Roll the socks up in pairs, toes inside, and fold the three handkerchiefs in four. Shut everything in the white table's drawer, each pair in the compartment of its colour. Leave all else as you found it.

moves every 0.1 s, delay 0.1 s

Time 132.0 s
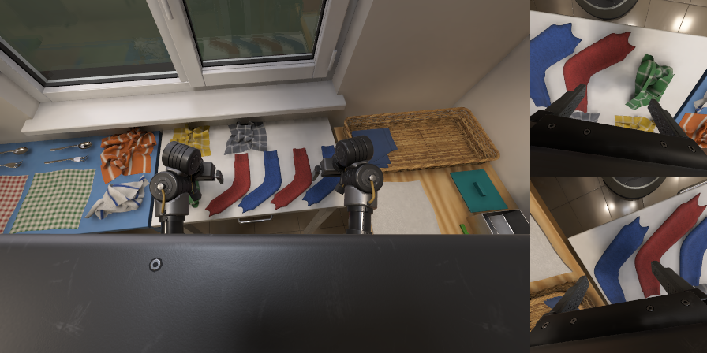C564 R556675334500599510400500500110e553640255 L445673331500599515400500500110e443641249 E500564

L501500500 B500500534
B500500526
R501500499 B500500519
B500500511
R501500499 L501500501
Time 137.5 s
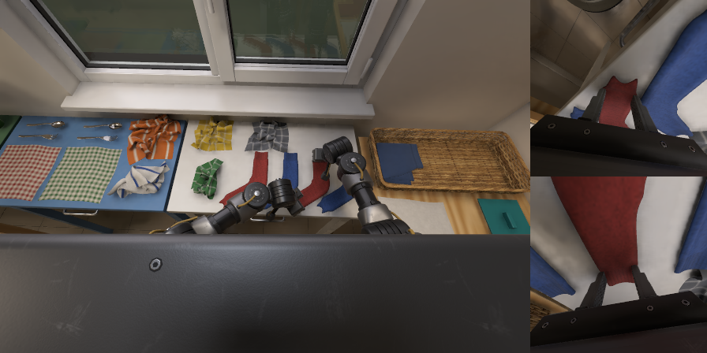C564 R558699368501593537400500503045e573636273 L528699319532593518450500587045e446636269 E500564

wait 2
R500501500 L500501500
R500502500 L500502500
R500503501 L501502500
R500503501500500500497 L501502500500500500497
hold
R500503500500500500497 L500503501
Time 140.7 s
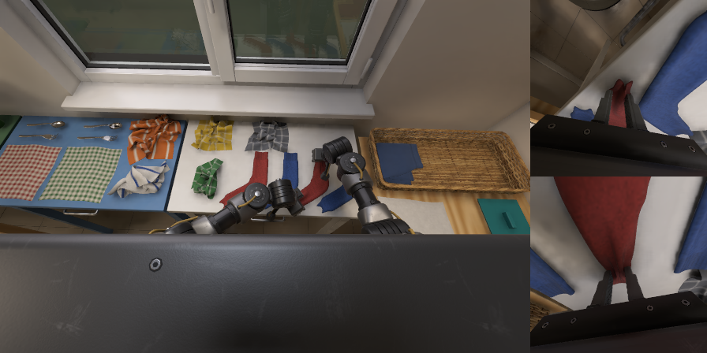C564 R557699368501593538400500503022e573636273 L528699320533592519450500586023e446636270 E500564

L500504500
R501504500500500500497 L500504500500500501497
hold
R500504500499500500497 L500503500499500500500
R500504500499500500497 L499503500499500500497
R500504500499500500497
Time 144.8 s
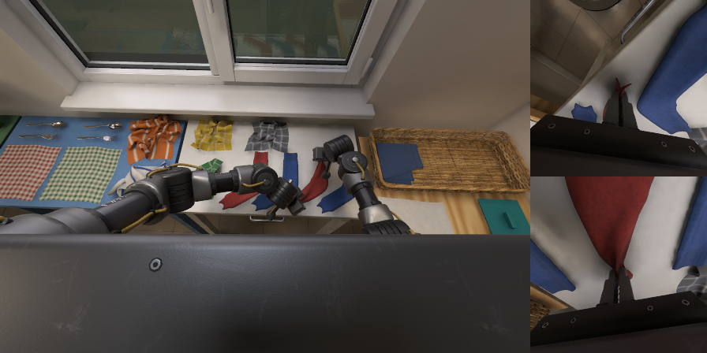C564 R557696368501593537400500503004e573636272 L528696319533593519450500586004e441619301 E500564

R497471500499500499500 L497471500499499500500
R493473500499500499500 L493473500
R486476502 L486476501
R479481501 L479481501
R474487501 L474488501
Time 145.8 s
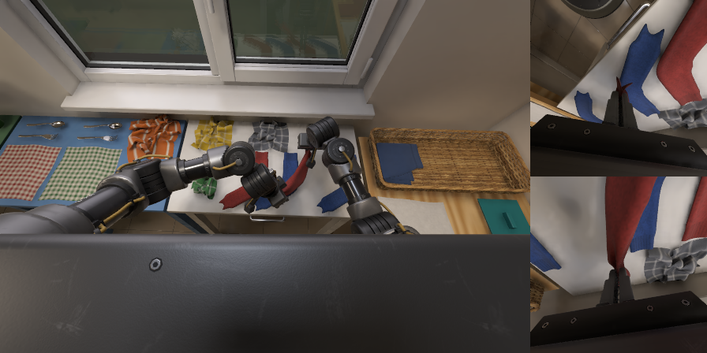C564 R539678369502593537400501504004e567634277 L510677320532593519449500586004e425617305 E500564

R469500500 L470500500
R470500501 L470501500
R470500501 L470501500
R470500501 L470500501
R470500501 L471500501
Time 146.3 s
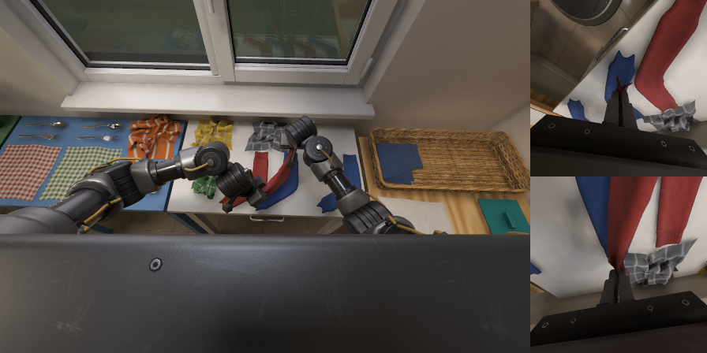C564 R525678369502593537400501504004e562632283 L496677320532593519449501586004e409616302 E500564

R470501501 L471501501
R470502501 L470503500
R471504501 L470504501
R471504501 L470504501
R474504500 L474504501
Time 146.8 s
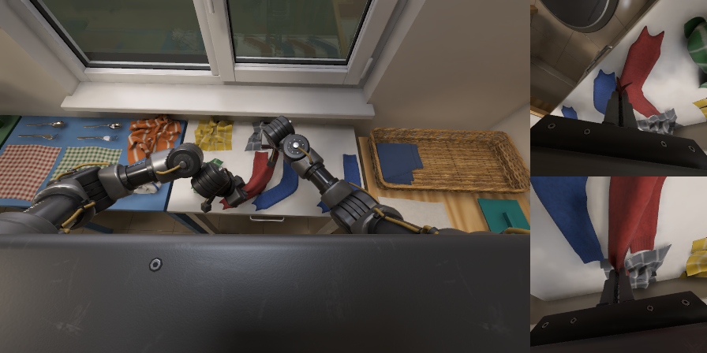C564 R509679370502593537400501504004e553629288 L480678321532593518449501586004e394613296 E500564

R480503500 L480504500
R488502500 L488502500
R495500500 L495501500
L499500500
hold
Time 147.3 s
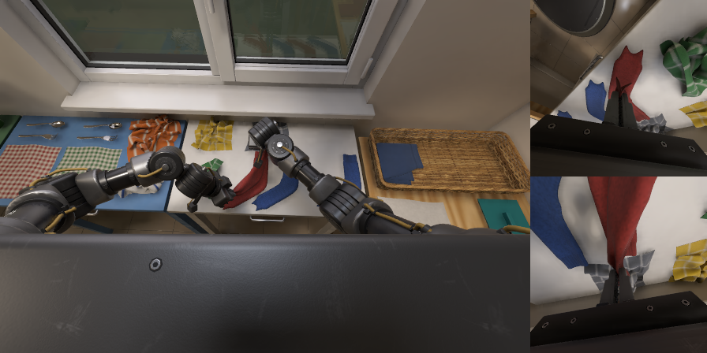C564 R498680370502593537400501503004e548626291 L469680321532593518449501586004e386611292 E500564

hold
hold
hold
hold
R501502498 L502502498
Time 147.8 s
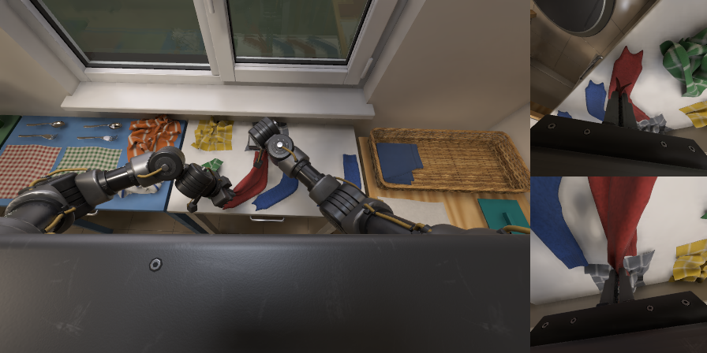C564 R498680370502593537400501503004e548626291 L469680321532593518449501586004e386611292 E500564

R502504495 L503505495e501501500
R503507492 L504507493501501501500
R503509491501500501500 L503509492
R502511494 L502511494
R500512497 L499512497
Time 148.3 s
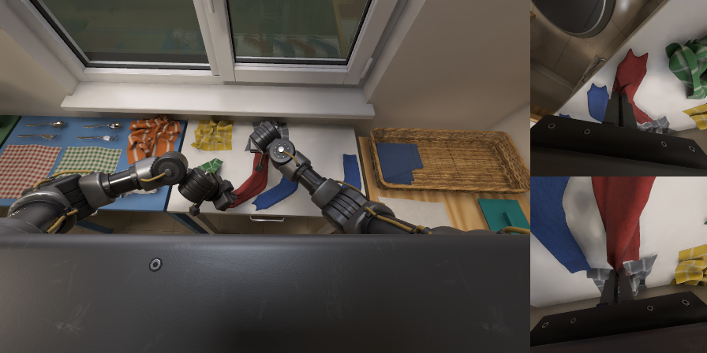C564 R499683367501593537400500503004e549628288 L470683318532593519450500587004e386613291 E500564

R496511501 L496512501
R493511503 L493511503
R492510504 L492510505
R492510504 L492510504
R493510504 L492510504
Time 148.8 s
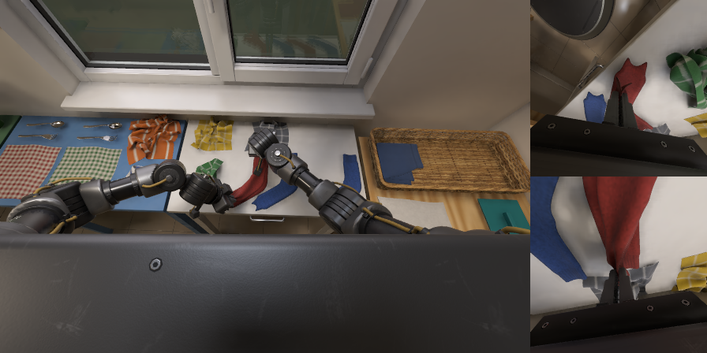C564 R497689368501593537400500503004e547627289 L468689319532593519450500586004e385614288 E500564

R493511504 L493511504
R494511503 L494512503
R495511503 L495512503
R496509502 L496509502
R498507501 L498506501
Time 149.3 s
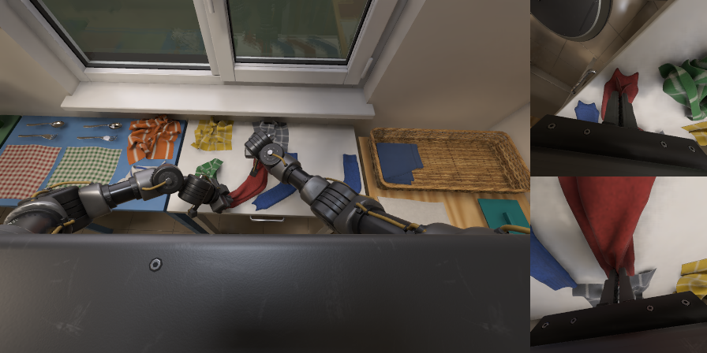C564 R494694370501593537400500503004e541624291 L465694321532593519450500586004e384615286 E500564

L499503500
L500501500
hold
R500500500 L500500500
R500500500500500500512 L500500500500500500513
hold
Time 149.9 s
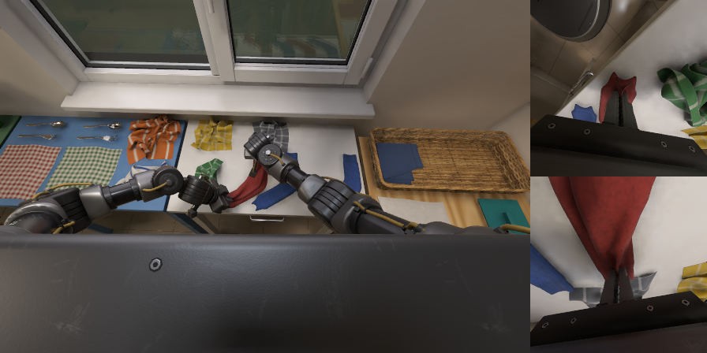C564 R493697370501593537400500503004e540623292 L464697321532593519450500586004e384615285 E500564

hold
hold
R500500500500500500517 L500500500500500500517
hold
hold
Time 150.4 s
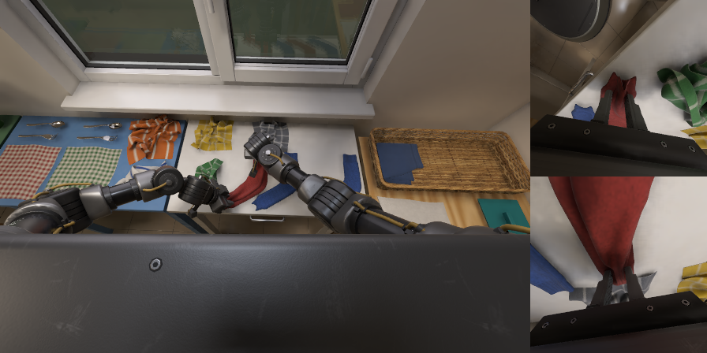C564 R493697370501593537400500503031e540623292 L464697321532593519450500586031e384615285 E500564

hold
R500500500500500500517 L500499500500500500516
hold
L500500500
hold
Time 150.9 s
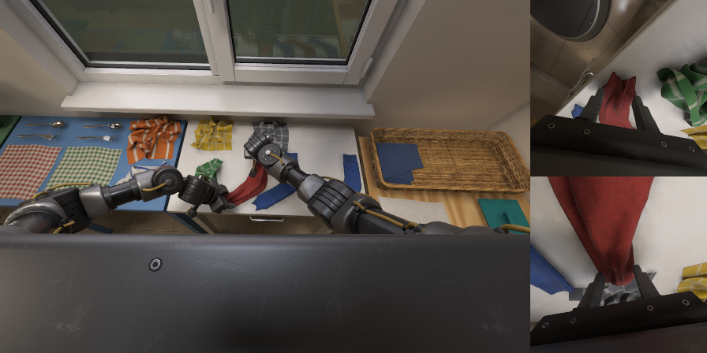C564 R493697370501593537400500503050e540623292 L464697322532593519450500586050e384615285 E500564

R500498500 L501499499500500500504
R501491499 L500494499
R502482498500499500505 L499489499501500499508
R505475495 L497484499
R510472493500498499500 L497481497501500498505
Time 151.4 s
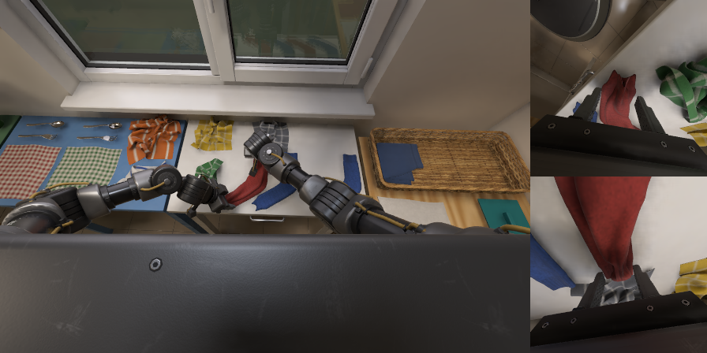C564 R493693370501593538400500503050e542624291 L464694321532593519450499586062e383614285 E500564

R519477490501496499500 L496483498502500496500
R528485489502495500500 L497488497502500495504
R533492489501495500500 L496491498502500496500
R534494490501496500500 L497493498502500497500
R534496491501497500500 L497495499502500497500
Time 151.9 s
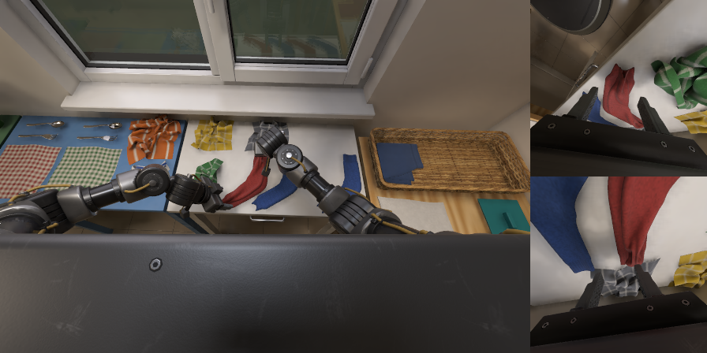C564 R504682365498592539400500496055e555631284 L462687320538590522450500586071e376611282 E500564

R534497491501497500500 L498497498502500497505
R535498491501497500500 L497498498502500497500
R535498491501497500500e519507480 L497498498501500497500
R534498491501497500500 L498497499501500498500
R534499492 L498498499501500498504
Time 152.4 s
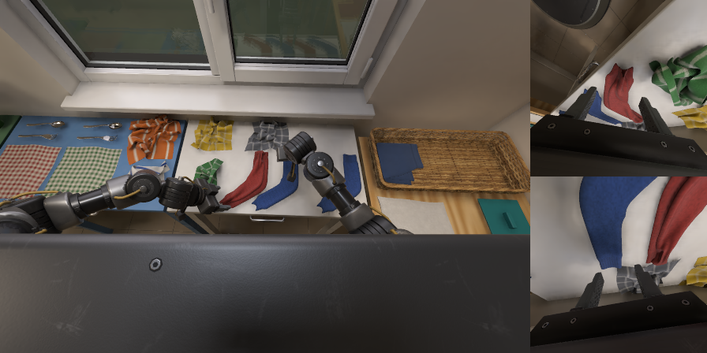C564 R521681360496591541400500490055e567636272 L460685319542587525450500586076e372610278 E500564

R534500492500498500500 L498499499502500498500
R533500492500498499500 L497499499502500498500
R526500493500498499500 L498499499501500498500
R519500496501499500500 L499500499
R510500498
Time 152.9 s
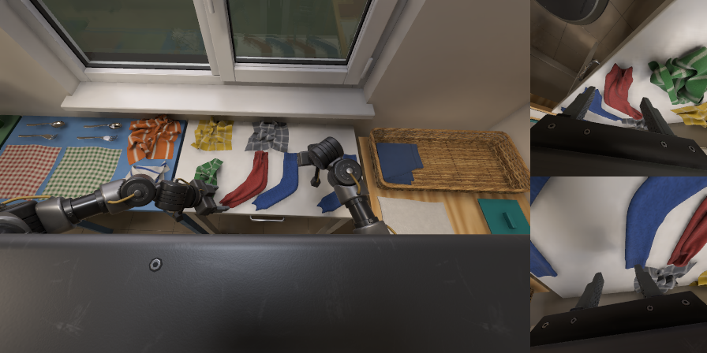C564 R539680356494591541401500486055e570639262 L459684319546585527450500586080e370609275 E500564

R503500499500500500500
hold
hold
R491500502
R481500504500501500505
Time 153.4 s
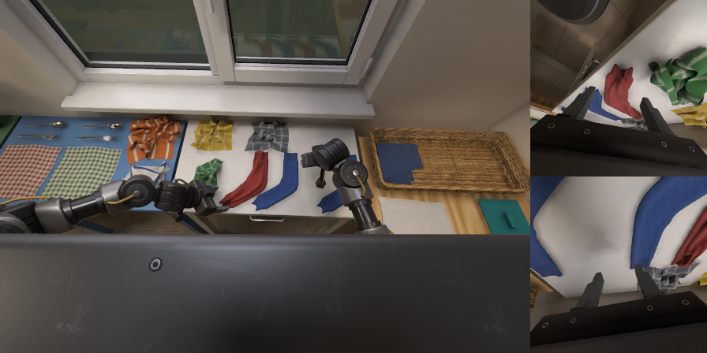C564 R542680355494591542401500485055e570639260 L459684319546585527450500586080e370609274 E500564

R472501506
R467501508499501500505
R465502509
R465502510500500500504
R466502510500501500500
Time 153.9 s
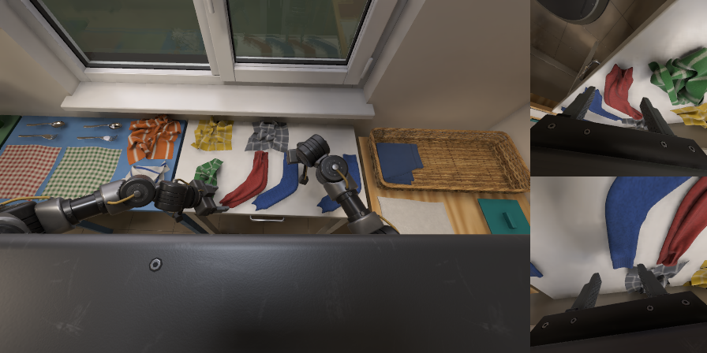C564 R527681359495591541401500487065e569637269 L459684319546585527450500586080e370609274 E500564

R465502511499501500504
R465504512
R466505513500501500503
R467505513
R468506513
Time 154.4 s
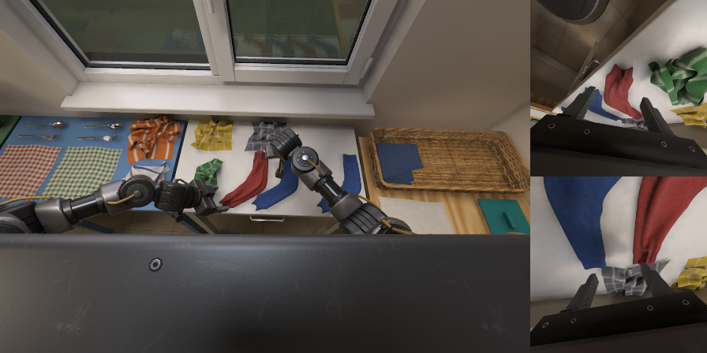C564 R509683365496591541401501489076e559632281 L459684319546585527450500586080e370609274 E500564

R469510514500500501500
R472514514
R481522511
R489528506
R496526502
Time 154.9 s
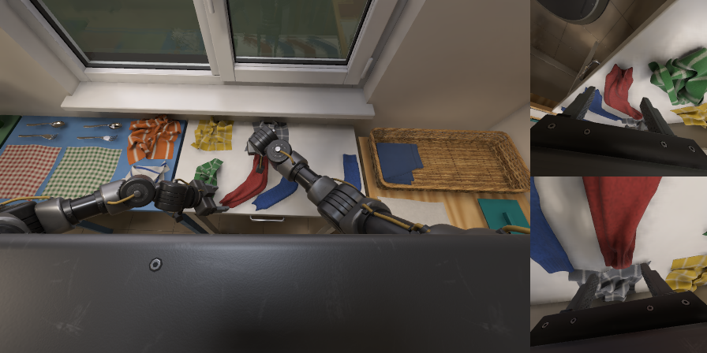C564 R494690372496591540401500489076e545625291 L459684319546585527450500586080e370609274 E500564

R500519500
R501509499
hold
hold
hold
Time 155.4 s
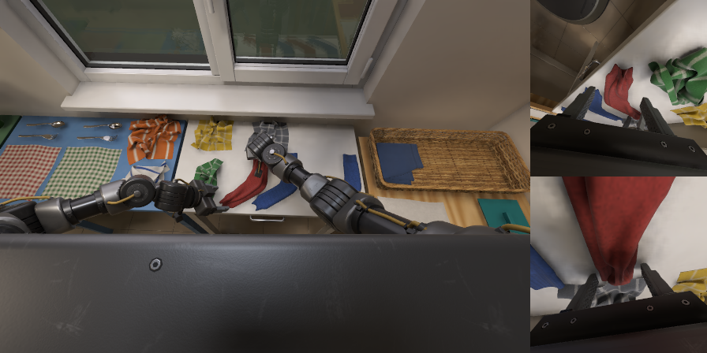C564 R493698373495591541401500489076e541623293 L459684319546585527450500586080e370609274 E500564

R501501500
R500502501
R500501501500500500494
hold
hold
hold
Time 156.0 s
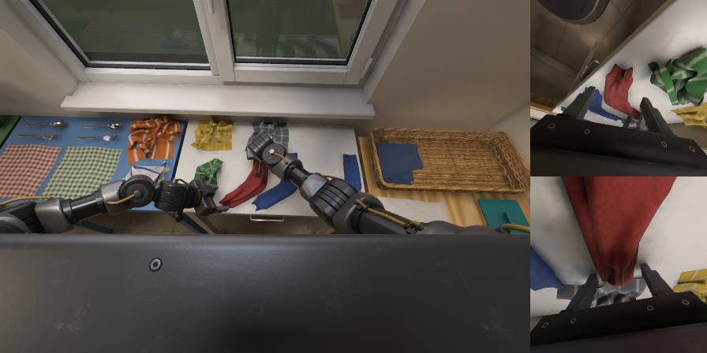C564 R493699373495591541401500489075e541623293 L459684319546585527450500586080e370609274 E500564

R500501500500500500494
hold
R500501500
R500502501
R500503501500500500494
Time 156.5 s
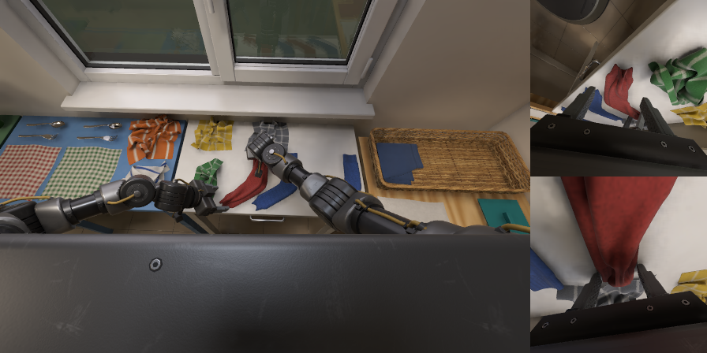C564 R493699373496591541401500489064e541623293 L459684319546585527450500586080e370609274 E500564

hold
R500503501499500500494
hold
R501502501500500500497
hold
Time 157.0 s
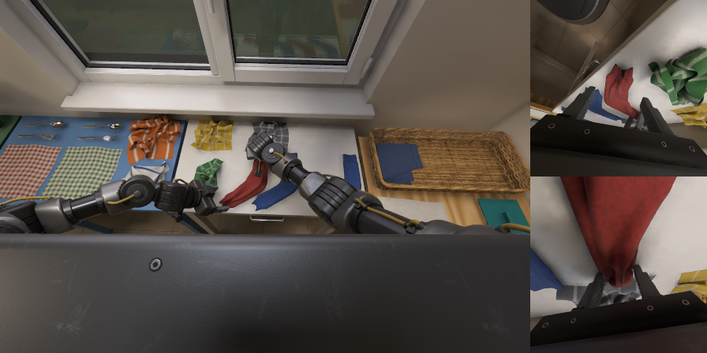C564 R493699373496592540401500489052e540622294 L459684319546585527450500586080e370609275 E500564

R500502500500500500494
hold
R501502501500500500495
R501503501
hold
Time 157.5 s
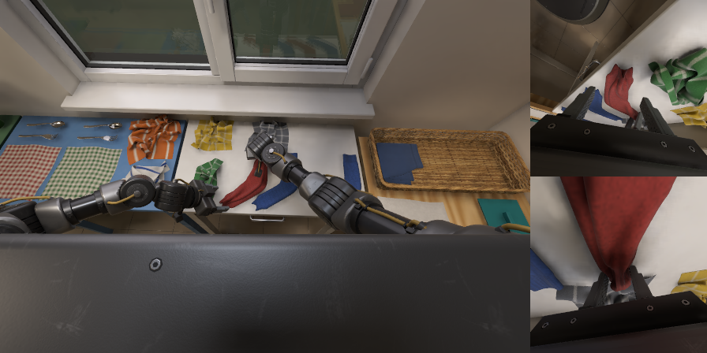C564 R493699373496592540401500489038e540623294 L459684319546585527450500586080e370609275 E500564

R501502500
R501502501500500500494
hold
R500503501500500500494
R500502501
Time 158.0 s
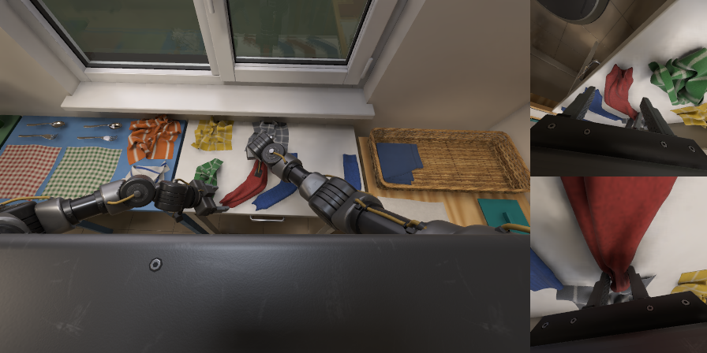C564 R493699373496591540401500489032e540623294 L459684319546585527450500586080e370609275 E500564

R501502501500500500497
hold
R501503501500500500494
hold
R500502500500500500495
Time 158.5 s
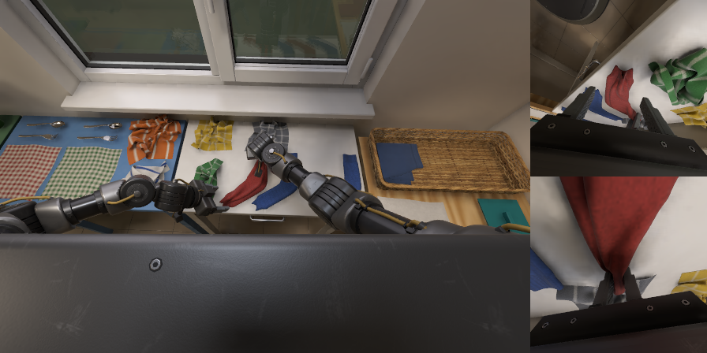C564 R493699374496591540401500489018e540622294 L459684319546585527450500586080e370609275 E500564

hold
R500503501
hold
R500502500500500500496
hold
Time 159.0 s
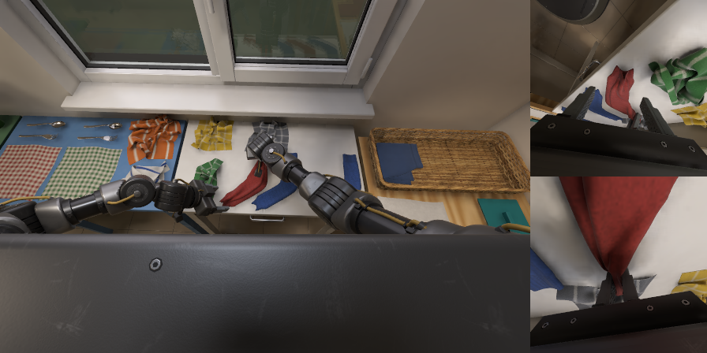C564 R493699374496591540401500489013e540622294 L459684319546585527450500586080e370609275 E500564

R500502501500500500497
hold
hold
hold
hold
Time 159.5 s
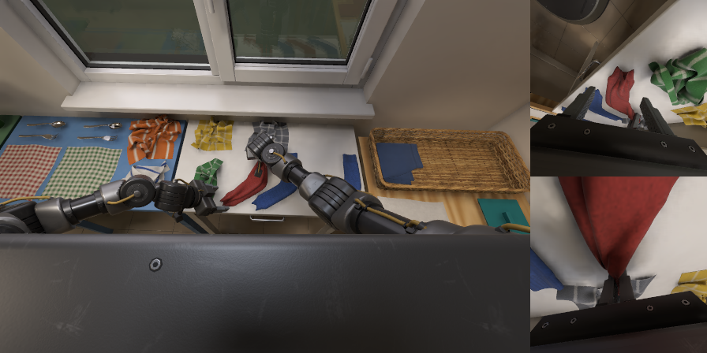C564 R493699374496591540401500489006e540623294 L459684319546585527450500586080e370609275 E500564

hold
R500496500501499500500 L498497501503503500500
R500489499502499500500 L495493502507506500504
R500480497502499501500 L493490503511509499500
R500475495503498501500 L493488503513511499506
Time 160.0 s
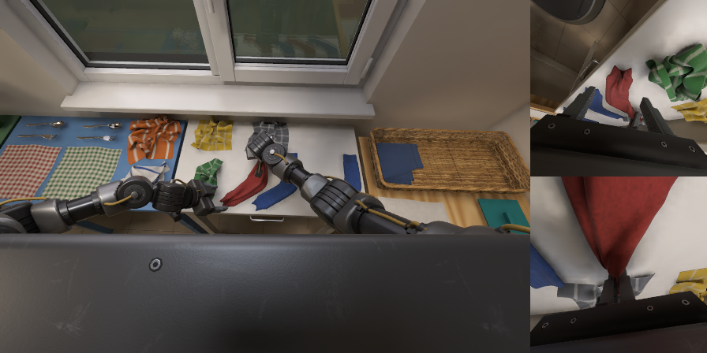C564 R493697373495591541401500488006e542624292 L458683319547583529453496588080e368608273 E500564

R499475494503498500500 L493488503514512499500
R499476494503498500500 L494488503514512499500
R499476495503498501500 L495488503514512499500
R500479496503498501500 L495489503513511499500
R499487498e513499505 L498494502508507500500
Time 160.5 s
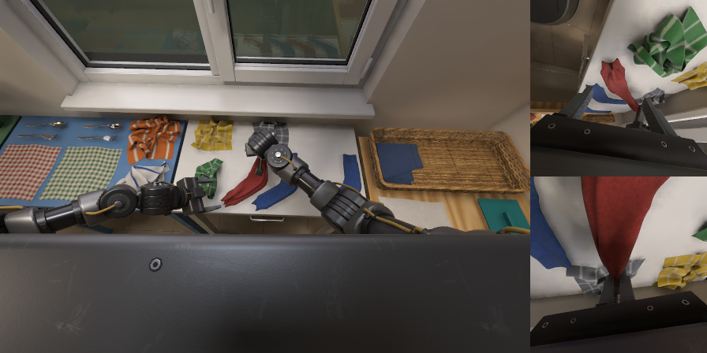C564 R493684370493589546401500485006e549628288 L454677321556574537473473593086e362604267 E500564

R500495499e514494513 L500498501503502500503
Re513492515
Re511491515
Re509490516 L500500500
R500498500500499500500e508490515 L500499499501501500500
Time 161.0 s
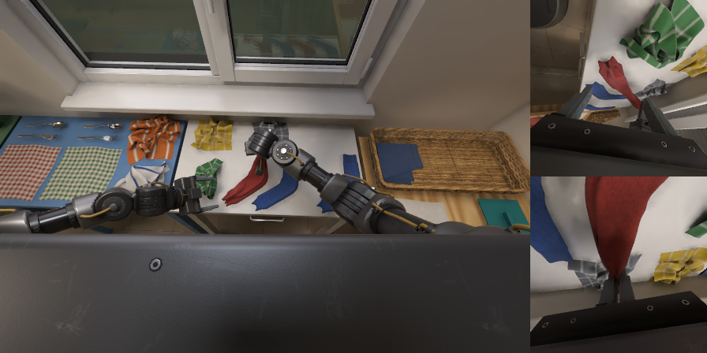C564 R492681369492588548401500484006e556625293 L454675321558571539479467592089e360603266 E500564

R499490497501499500500e509494509 L499496500506505500500
R500483495502498501500 L499492502511509500500
R499479494503497501500 L499491502514511501500
R499479493504496501500 L499490503515510502500e495495497
R498479493505496501500 L499490503516509503500
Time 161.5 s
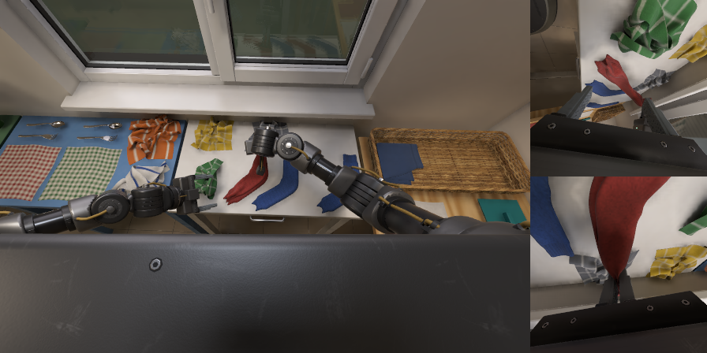C564 R492675368490586550402500482006e561624297 L453672322562566542489454588089e359602264 E500564

R498480493505496501500 L500490504516508503500
R497480493504496501500 L500491503516508503500
R498481492504496501500 L500491503516508503500
R497481492505496501500 L500491503515509503500
R497481493505496501500 L500491503516509503500
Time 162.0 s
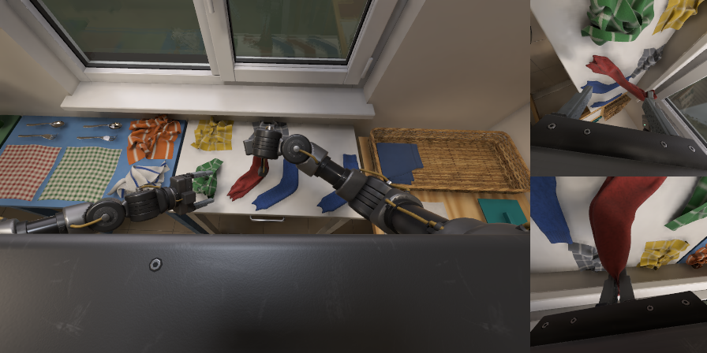C564 R491664364485581556403500474006e566625295 L453667324566556550505430572089e357600261 E500564

R498481494504496502500 L500493503516508503500
R498482494504496502500 L501494502516508503500
R498482493505496501500 L501494502516508503500
R498481494505496501500 L501495502515508504500
R499481495504496502500 L501497502515507505500
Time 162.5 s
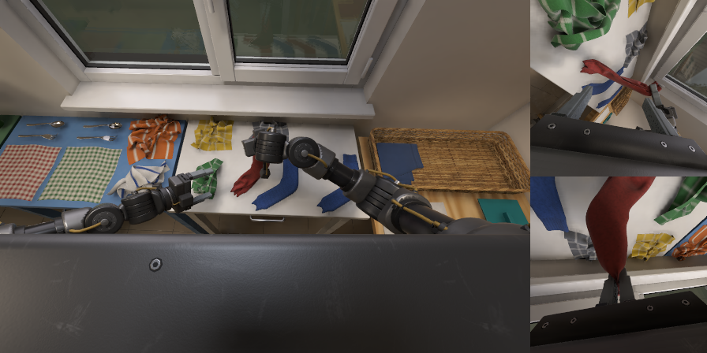C564 R490653360479576562405500467006e571624296 L453663325572545554520413546089e357600259 E500564

R500482496504495502500 L501498503516505506500
R501483495504495502500e510497501 L501498502516504507500
R501482495504495502500e510496501 L501498502516504507500
R501481495504495502500e508499499 L501498502516504507500
R502482495504495502500e508501497 L502498502517504507500
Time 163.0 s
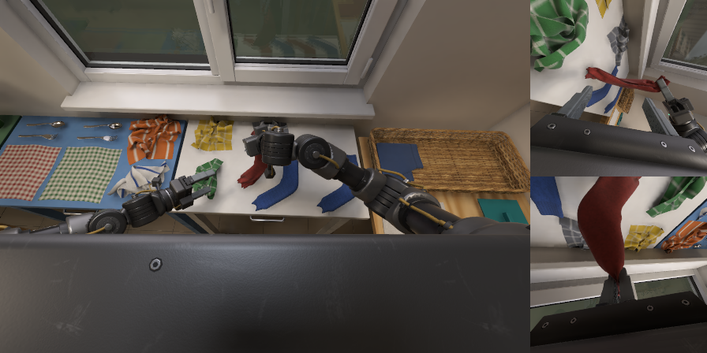C564 R490644357471570565409500460006e576623296 L454662326573537558534407517089e358602258 E500564

R502483496505495502500e509501497 L502498501517504507500
R502482496505495502500e508501497 L503498501516505507500
R503482496504495502500e507501497 L503498501516504508500
R503482497504495502500e505501496 L502498502516504508500
R502483498504496503500e504503495 L502499501516504507500
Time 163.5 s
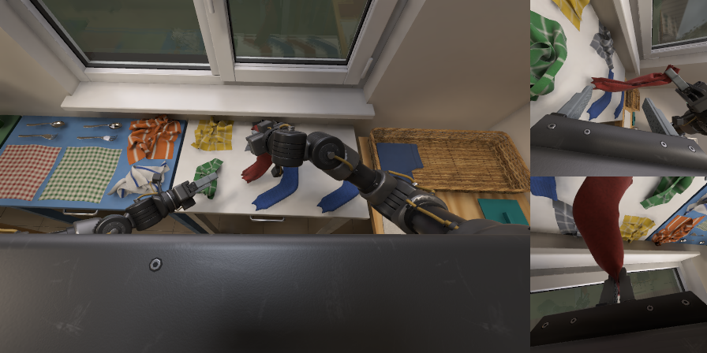C564 R491634355462563568413500451006e580624294 L455661327573528562546413485089e360605257 E500564

R502482498504496503500e502504495 L503498501516504507500
R503481499504495502500e499503496 L503499501516504508500
R503481500504495502500e499499501 L503499502515503509500
R502482500503496502500e498497505 L504499502515503509500
R503483500502497502500 L503500502515502510500
